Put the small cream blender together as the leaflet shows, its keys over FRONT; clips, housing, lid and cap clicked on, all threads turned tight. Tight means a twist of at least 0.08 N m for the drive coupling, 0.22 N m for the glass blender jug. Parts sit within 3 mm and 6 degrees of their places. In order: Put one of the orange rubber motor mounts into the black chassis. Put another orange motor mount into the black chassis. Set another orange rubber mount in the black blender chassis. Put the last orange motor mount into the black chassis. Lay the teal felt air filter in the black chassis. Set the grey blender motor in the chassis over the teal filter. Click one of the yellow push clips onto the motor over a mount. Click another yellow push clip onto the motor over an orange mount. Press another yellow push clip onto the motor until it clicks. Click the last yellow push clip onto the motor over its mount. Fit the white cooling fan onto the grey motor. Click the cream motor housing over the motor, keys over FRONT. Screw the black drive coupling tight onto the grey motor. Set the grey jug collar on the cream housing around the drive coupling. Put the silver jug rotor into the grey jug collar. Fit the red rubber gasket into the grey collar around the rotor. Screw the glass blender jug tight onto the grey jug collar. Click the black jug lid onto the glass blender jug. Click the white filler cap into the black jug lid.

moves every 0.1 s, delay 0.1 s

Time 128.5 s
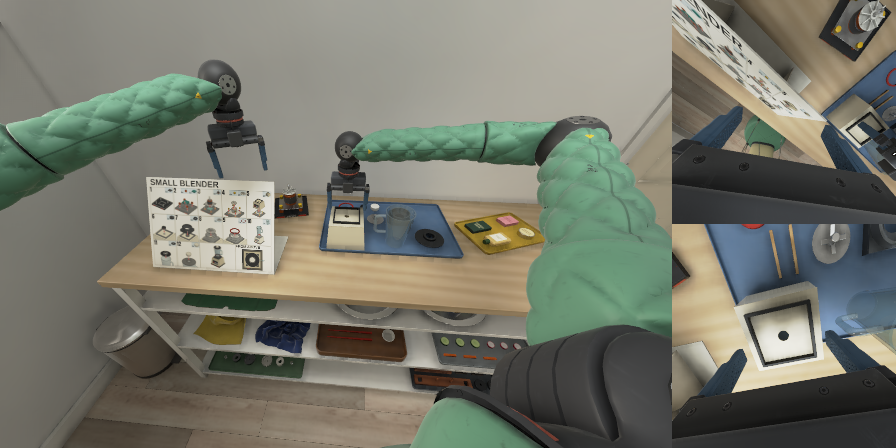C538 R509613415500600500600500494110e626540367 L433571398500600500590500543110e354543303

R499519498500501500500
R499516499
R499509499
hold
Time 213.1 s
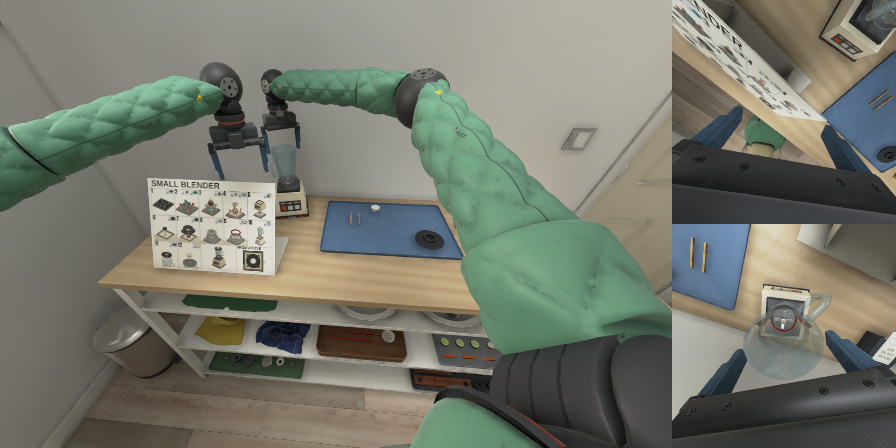C538 R448580466500600500419500442110e548521384 L434573398500600500590500543110e355543302

R500498498500445500500
R500498498500444500500e484512502
R500499498500444500500
R499497498500444500500
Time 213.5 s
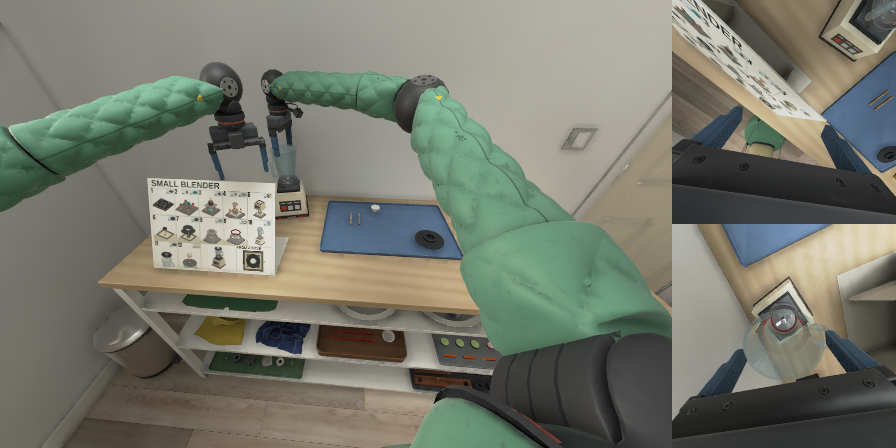C538 R448580466500600500487500401110e548524385 L434573398500600500590500543110e355543302

R500498498500443500500
R500498498501443500500
R500499498501444500500
R500499498500448500500e484510501
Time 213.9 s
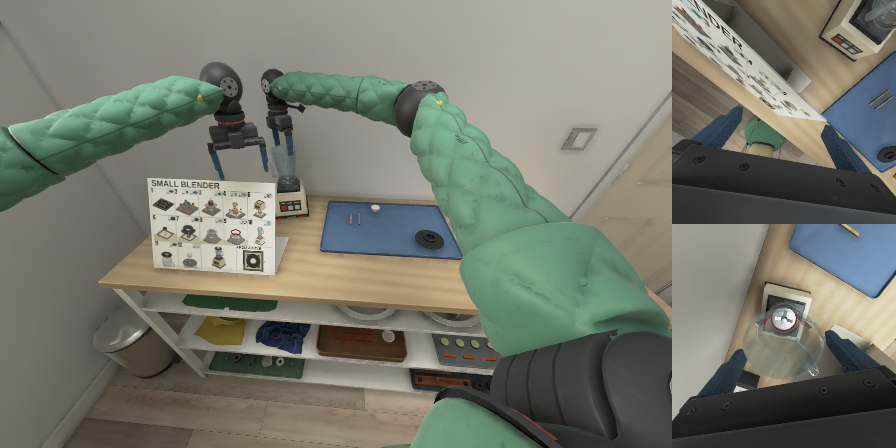C538 R448580466500600500565500424110e549527386 L434573398500600500590500543110e355543302

R499498498500467500500
R499497498500488500500
hold
hold
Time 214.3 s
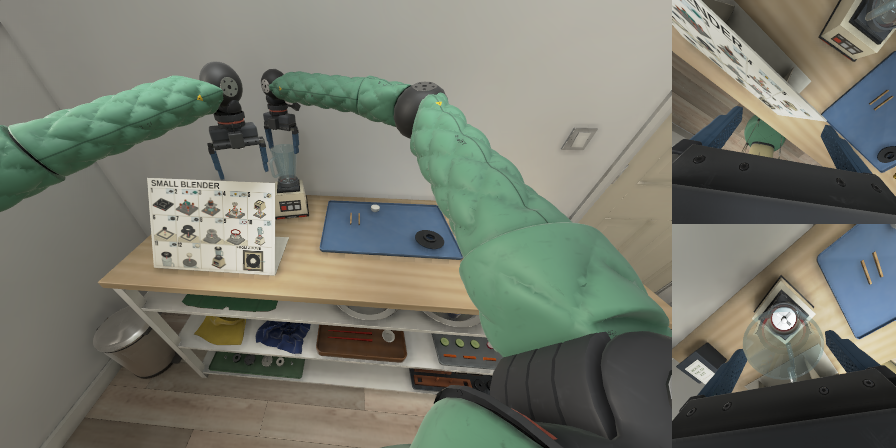C538 R448580466500600500589500455110e549527386 L434573398500600500590500543110e355543302

R500498498500500500497
hold
hold
R499498498500500499497
hold
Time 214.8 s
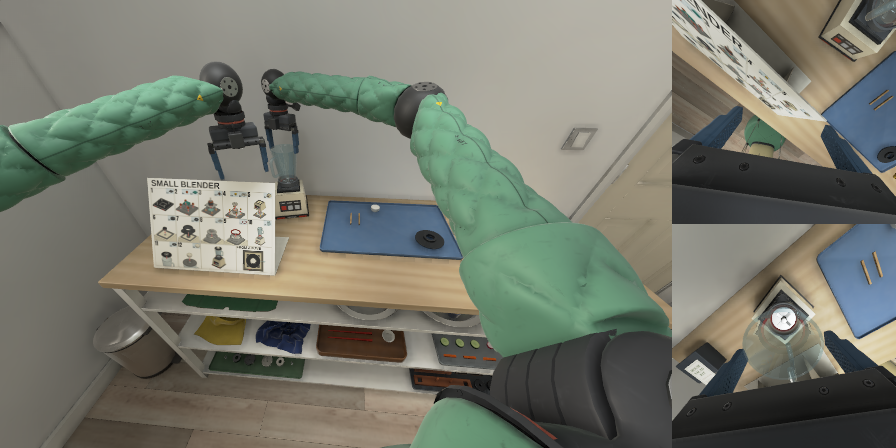C538 R448580466499600500590500455107e549527386 L434573398500600500590500543110e355543302

R500498498501500500497
hold
hold
R499498498500504500496
